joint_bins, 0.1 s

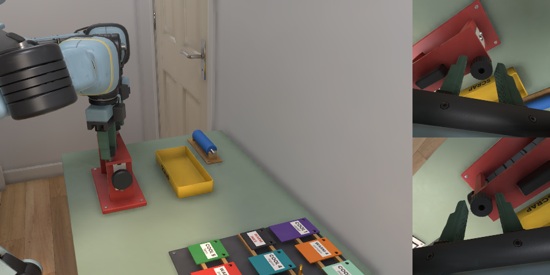R joints 138 20 -102 111 -75 79 98, 420 -38 953, 0 0 -100, 19 98 0, 41. L joints 119 35 -81 120 94 -98 -124, 418 121 953, 0 0 -100, 48 88 0, 41. Torso joints 380. Base. Camera 564 -938 1381, 9 91 -41, 100 -10 0

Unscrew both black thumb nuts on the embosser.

128 128 127 128 128 127 143 94 127 127 129 127 128 127 112 95 128 128 128 128
